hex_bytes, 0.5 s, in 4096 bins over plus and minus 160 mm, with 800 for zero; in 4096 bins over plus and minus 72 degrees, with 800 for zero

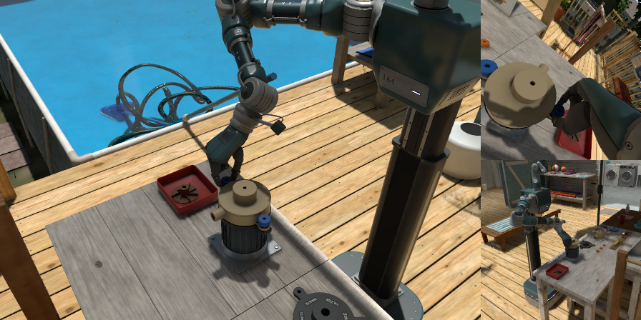R -35 691 799, 1 100 0, -82 0 -57, 11, tips 15 29 124, 16 64 125, 7 45 63, -10 43 56, -22 42 51. Base. Camera 856, 0 62 79, 100 0 0

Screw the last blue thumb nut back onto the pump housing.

87B7E47FA800800800C8A7FB74681B7F58B681C8007FF81A8017F08107FB7F380B800800800
